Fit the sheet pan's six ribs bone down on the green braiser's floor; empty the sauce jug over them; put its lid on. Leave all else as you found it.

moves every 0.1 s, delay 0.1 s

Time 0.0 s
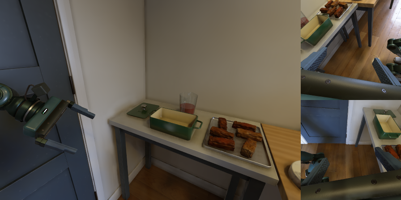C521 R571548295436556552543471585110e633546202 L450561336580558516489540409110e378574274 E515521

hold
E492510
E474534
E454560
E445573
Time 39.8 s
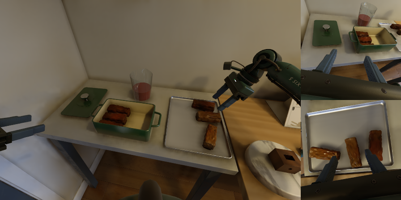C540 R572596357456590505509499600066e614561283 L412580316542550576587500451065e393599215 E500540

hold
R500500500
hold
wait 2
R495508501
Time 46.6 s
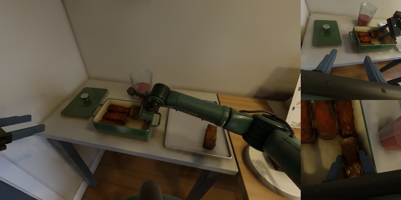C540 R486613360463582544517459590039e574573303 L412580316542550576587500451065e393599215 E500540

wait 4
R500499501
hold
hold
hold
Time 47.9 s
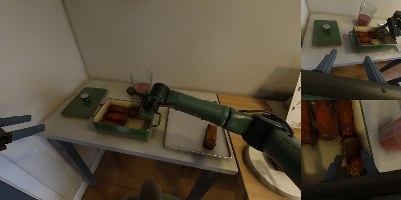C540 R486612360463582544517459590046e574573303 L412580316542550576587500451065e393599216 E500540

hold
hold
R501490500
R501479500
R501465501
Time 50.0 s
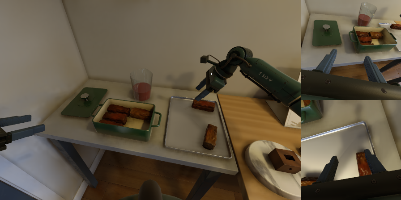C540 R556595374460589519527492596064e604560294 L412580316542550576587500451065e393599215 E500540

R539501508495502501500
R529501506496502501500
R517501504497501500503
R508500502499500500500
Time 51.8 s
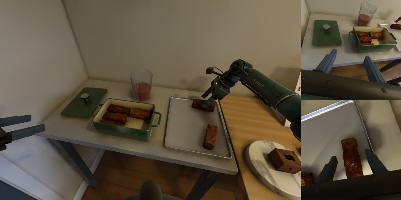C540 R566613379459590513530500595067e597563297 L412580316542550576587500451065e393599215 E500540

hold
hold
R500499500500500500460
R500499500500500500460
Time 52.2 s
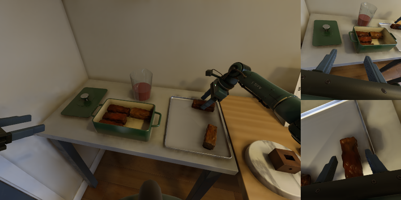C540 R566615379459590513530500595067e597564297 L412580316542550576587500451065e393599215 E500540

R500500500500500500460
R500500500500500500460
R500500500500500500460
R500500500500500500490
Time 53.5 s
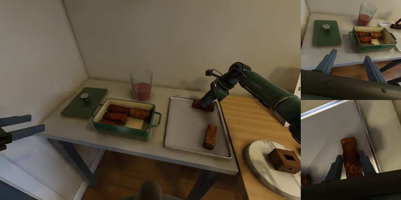C540 R566614379459590513530500595039e597563297 L412580316542550576587500451065e393599215 E500540

R500464501
R498456499
R487457495
R474466491499499500500
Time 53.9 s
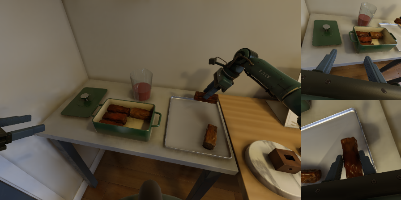C540 R564597378459590513530499595039e600557297 L412580316542550576587500451065e393599215 E500540

R462481487499498500500
R454494484500498501500
R451500483500498501500
R451501483500498501500
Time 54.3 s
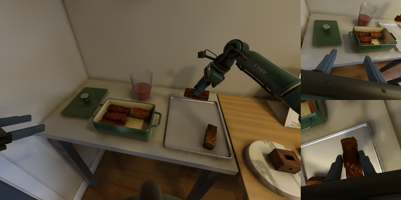C540 R548592373458590512528500596039e599557298 L412580316542550576587500451065e393599215 E500540

R451501483500498500500
R451501482500498500500
R451500483500497500500
R452501483e479508509
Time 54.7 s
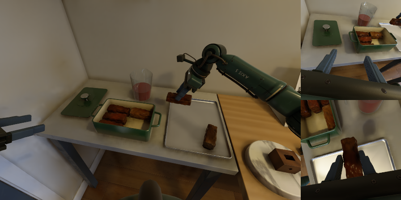C540 R527593365458590511525500597039e594559300 L412580316542550576587500451065e393599215 E500540

R452501483500498501500e478507509
R451501483500498501500
R451500483500498500500
R452501483500498500500
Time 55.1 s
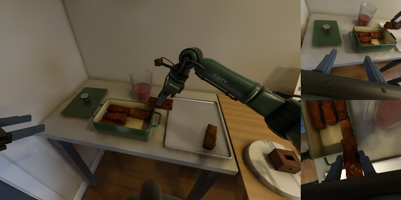C540 R503593357457590509522500598039e582562305 L412580316542550576587500451065e393599215 E500540

R455500484500498501500
R461500486500498501500
R472500490
R483500495
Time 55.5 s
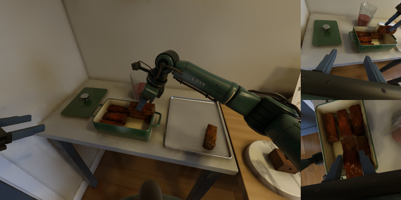C540 R486594351457590508519500598039e572562308 L412580316542550576587500451065e393599215 E500540

R492500498
hold
hold
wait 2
R500503496495499501500
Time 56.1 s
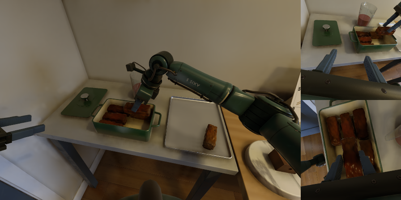C540 R484594350456590508519500598039e570562308 L412580316542550576587500451065e393599215 E500540

R500509492491499501500
R499513489487500502500
R499515488484500503500
R498515487484500503500
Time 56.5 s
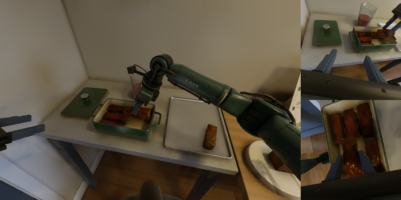C540 R484597347455589497518513597039e569564308 L412580316542550576587500451065e393599215 E500540

R498516487484500503500
R499516489487500502500
R500516491491499502500
R499515493495500501500
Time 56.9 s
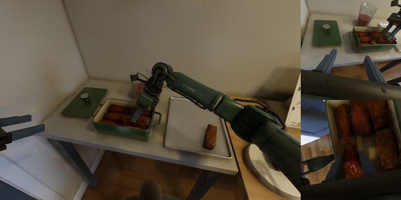C540 R483606341451584475517537591039e566570306 L412580316542550576587500451065e393599215 E500540

R499515495497500500500
R500513497
R500510498
R500506499
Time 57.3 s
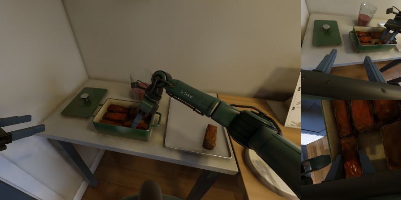C540 R483611340451582472516541590039e565572305 L412580316542550576587500451065e393599215 E500540

hold
hold
hold
R500500500500500500510
R500500500500500500507
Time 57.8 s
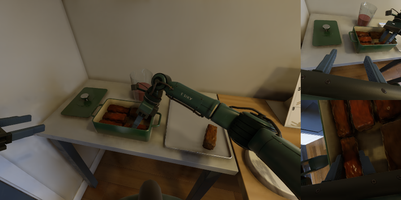C540 R483613339451582472517540590039e565573305 L412580316542550576587500451065e393599215 E500540

hold
hold
hold
hold
hold
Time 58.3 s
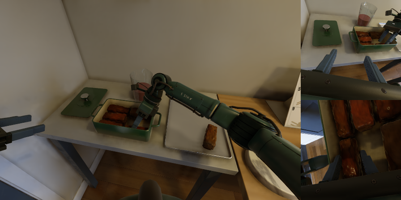C540 R483613339451582472517540590046e565573305 L412580316542550576587500451065e393599215 E500540

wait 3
R501490500
R501477500
R501463500500501500500
R503458499500502500500
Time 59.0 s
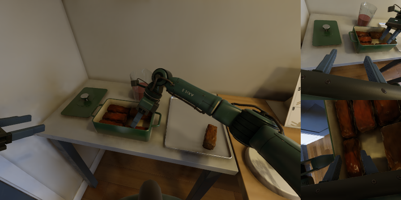C540 R483604339450582472517540590046e566569306 L412580316542550576587500451065e393599215 E500540

R511466498501507498500
R519479497502513497503
R523491497502517496500e529502493
R524498497501518496505
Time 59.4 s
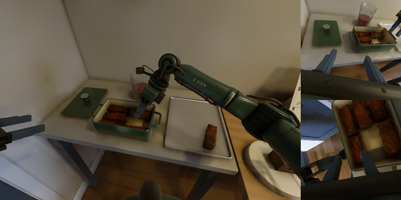C540 R489593339450584481531538587049e573566306 L412580316542550576587500451065e393599215 E500540

R524502497501518496500
R525502497502518496500
R526502496502518496500
R526501497502518496503
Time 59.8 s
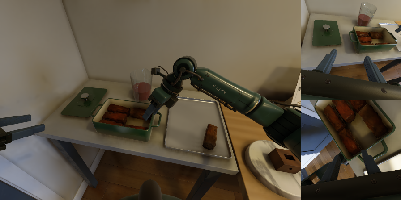C540 R501594337453588499559532574051e589567301 L412580316542550576587500451065e393598216 E500540

R525501497502518495500
R525502497501517495500
R526502496501517496500
R526502496502518496503
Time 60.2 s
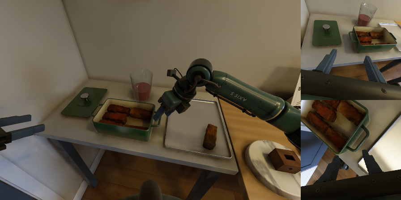C540 R512594336460591513578526557054e598566296 L412580316542550576587500451065e393598216 E500540

R526501497502518495500
R526501497502518495500
R527501496502518496500
R527501495502518496503
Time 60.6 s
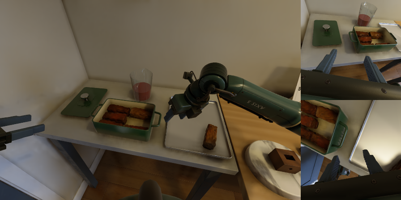C540 R524595334472592526592519534057e605564291 L412580316542550576587500451065e393598216 E500540

R527501496502518495500
R527501496502518495500
R528501496502518496500
R528501495502518496503
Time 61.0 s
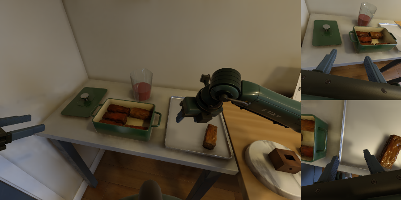C540 R536595333486593535599512507060e611563286 L412580316542550576587500451065e393598216 E500540

R527501495501517496500
R527501495501518495500
R527500495502518495500
R527500495502518496500
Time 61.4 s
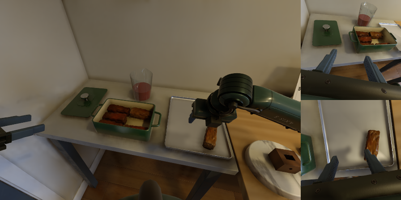C540 R548595330502592539598506481063e614562282 L412580316542550576587500451065e393598216 E500540

R527501495502518496500
R525501494502517496503
R520500495502513496500
R514500497501509497500
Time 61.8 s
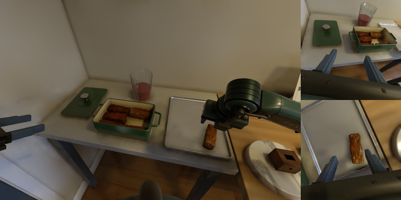C540 R558595328516590540591502460066e617562280 L412580316542550576587500451065e393598216 E500540

R507500499
hold
hold
R500500500
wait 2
R502509504500501500500
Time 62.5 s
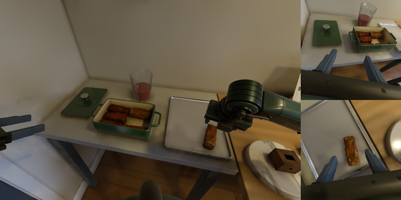C540 R560595328520590539589500455066e617561279 L412580316542550576587500451065e393598216 E500540

R504518508
R505525511
R504528511
R503527508
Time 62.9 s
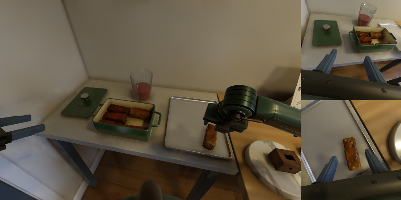C540 R562604331520590539589500454066e618565277 L412580316542550576587500451065e393598216 E500540

R502522505500500500500
R501517502
R500512501
R500507500
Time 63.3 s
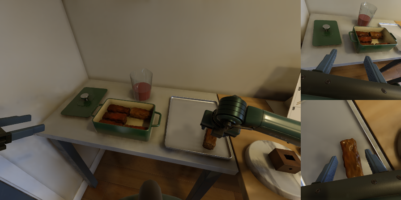C540 R563612333520590539589500454066e617567276 L412580316542550576587500451065e393598216 E500540

hold
R500500500
R500500500500500500460
R500500500500500500460
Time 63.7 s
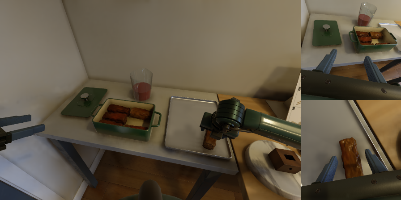C540 R563614333520590539589500454066e617568276 L412580316542550576587500451065e393598216 E500540

R500500500500500500460
R500500500500500500460
R500500500500500500460
R500500500500500500490
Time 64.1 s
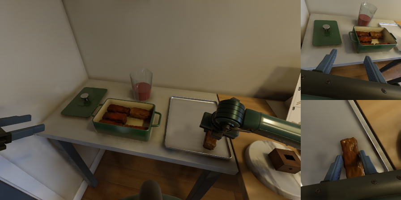C540 R563614333520590539589500454040e617568276 L412580316542550576587500451065e393598216 E500540

R500500500500500500490
R500500500500500500490
R500500500500500500490
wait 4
R500489500
R500477500
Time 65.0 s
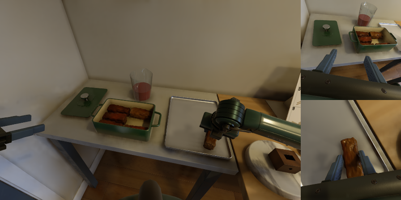C540 R562612333520590539589500454039e617567276 L412580316542550576587500451065e393598215 E500540

R500463500
R498455501500498500500e499481510
R490458503500493500500
R482468505500488500500
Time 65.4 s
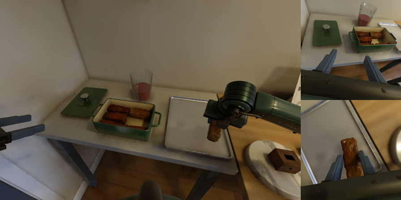C540 R561595334518590540591500458039e617561280 L412580316542550576587500451065e393599216 E500540

R476483506500484500500
R473493507500482500500
R472499507500482500500
R472501507500481500500
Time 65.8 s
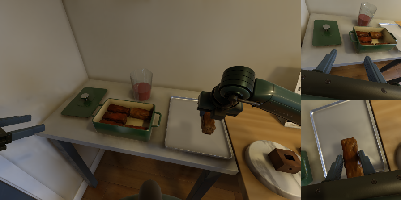C540 R549591337508590543598500482039e612560285 L412580316542550576587500451065e393599215 E500540

R472501507500481500500
R472500507500482500500
R472500507500482500500
R473500506500482500500
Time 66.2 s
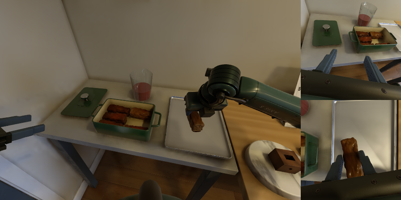C540 R537592340496590543599500510039e607561290 L412580316542550576587500451065e393599215 E500540

R473500505500481501500
R472500505501481501500
R473501506501482500500
R473500506500482500500
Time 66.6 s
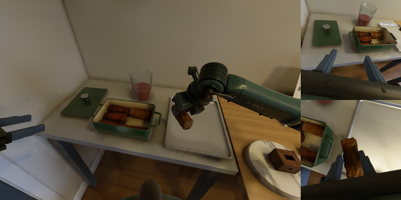C540 R527592342485590541594500535039e604562293 L412580316542550576587500451065e393598215 E500540

R473500506500481500500
R473500505500481500500
R473500505500482501500
R473500505500482501500
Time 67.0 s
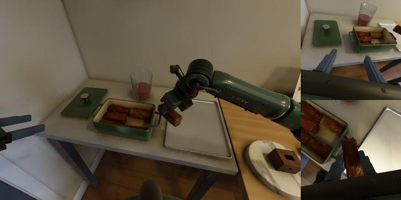C540 R515592344474590535580500560039e597562298 L412580316542550576587500451065e393598215 E500540

R473500505500482500500
R473500504500482500500
R473500504500481500500
R474500505501481500500
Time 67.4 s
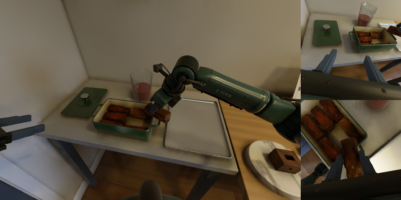C540 R503593346466590526561500579039e589562302 L412580316542550576587500451065e393598215 E500540

R474500505501482500500
R474501504500482501500
R474500504500482501500
R475500504500483500500
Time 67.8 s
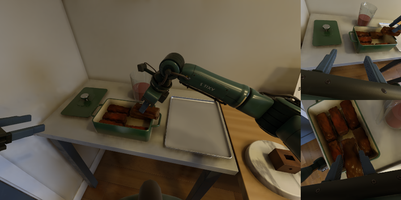C540 R490593349459590514533500594039e577561307 L412580316542550576587500451065e393599215 E500540

R480500503500486500500
R487500502500491500500
R495499501500496500500
R498499500
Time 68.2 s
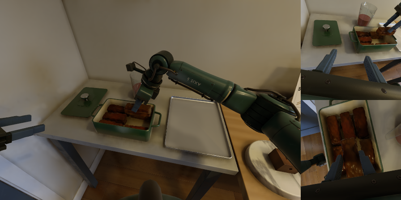C540 R484594350457590508519501598039e570560308 L412580316542550576587500451065e393598215 E500540

hold
hold
R502508500501500500500
R503517500
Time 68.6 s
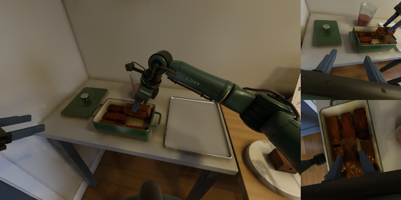C540 R484595350457590508519500598039e571561308 L412580316542550576587500451065e393599215 E500540

R502522500500500501500
R501520500
R501519499
R501516500
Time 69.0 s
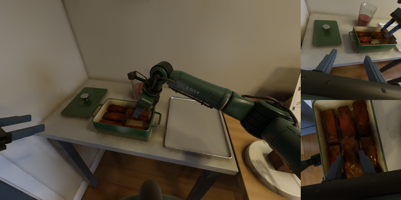C540 R484603350456590508519500598039e572565307 L412580316542550576587500451065e393599215 E500540

R501515500
R500514500
R500513500
R500511500
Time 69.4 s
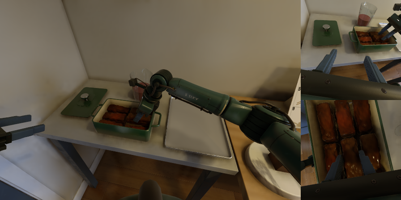C540 R485610350457590508519500598039e572568306 L412580316542550576587500451065e393599215 E500540

R500506500
hold
hold
R500499500500500500510
R500499500500500500506
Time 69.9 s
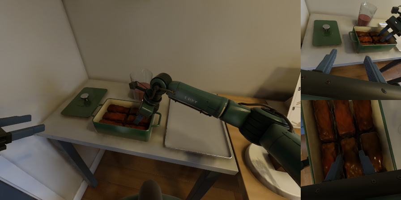C540 R485612350457590508519500598039e572569305 L412580316542550576587500451065e393599215 E500540

hold
hold
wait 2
R500490500
R500477500
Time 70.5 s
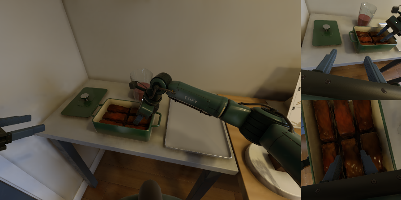C540 R485612350457590508519500598045e572569306 L412580316542550576587500451065e393599215 E500540

R502462500501500500500
R506455499501502500503
R519457500501507502500
R532465500502513503500
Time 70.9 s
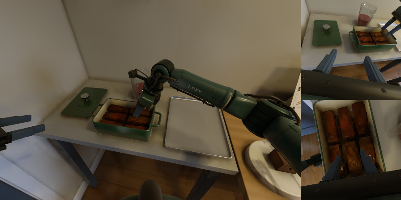C540 R487595350456589511521499598045e576561307 L412580316542550576587500451065e393599215 E500540

R541474501503516504500
R544478501503517504505
R545481501502518504500
R546481501503518505500
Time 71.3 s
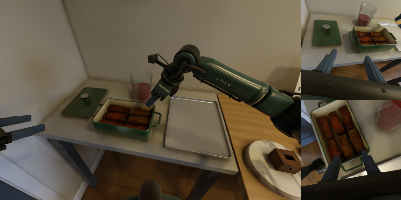C540 R504583350455586525544497590050e594559301 L412580316542550576587500451065e393599215 E500540

R546481500503518505500
R546481500503518504503
R545481501502518504500
R545481501502518504500
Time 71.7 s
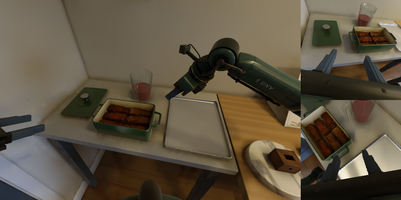C540 R525575350459581541567497574053e609556290 L412580316542550576587500451065e393599215 E500540

R544481501503517504500
R541483500503516503500
R531487500502512502500
R519492501501507502500
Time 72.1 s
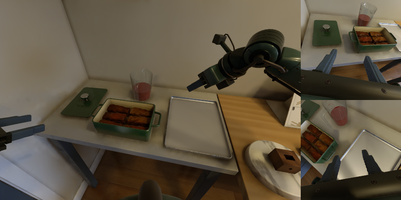C540 R543567351466577554584499555053e619553280 L412580316542550576587500451065e393599216 E500540

R509497501500503501500
R502499500500501500500
hold
hold
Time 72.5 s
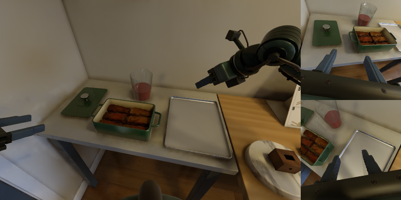C540 R546566351467576556586500551053e620553279 L412580316542550576587500451065e393599215 E500540

L497490497505499499500
L494480495510497497500
L492472493514496496500
L490467492517496495500
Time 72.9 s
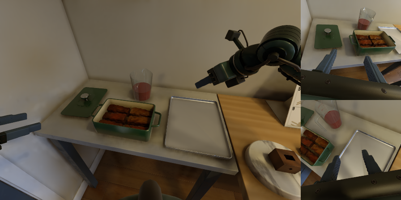C540 R546566351467576556586500551053e620553279 L411574315541541581589503454065e398602214 E500540

L489466491518496495500
L490466491518495495497
L490466491517495495500
L489465490517496495500
